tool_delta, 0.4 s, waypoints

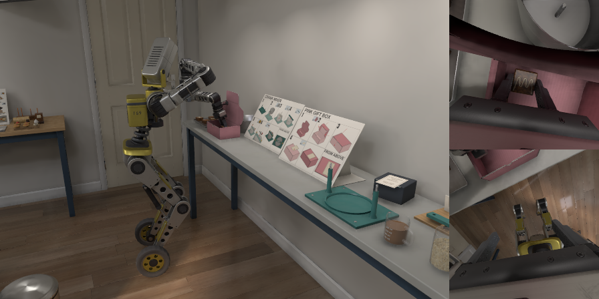R -230 376 2203, 0 100 0, 25 0 -97, 110. L -7 594 2351, 30 95 13, 41 0 -91, 44. Base. Camera 632, 0 31 95, 100 1 0

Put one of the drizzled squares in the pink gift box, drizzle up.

R500501500 L497501511500500499515 B500500500
